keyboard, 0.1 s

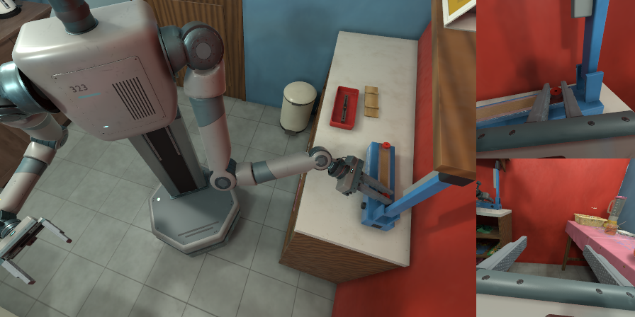R -649 764 127, 87 7 -49, -49 0 -87, 128. L 458 751 311, 85 29 -44, -46 0 -89, 25. Base. Camera 841, -5 84 54, 100 6 0

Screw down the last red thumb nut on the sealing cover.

L> e5 x25
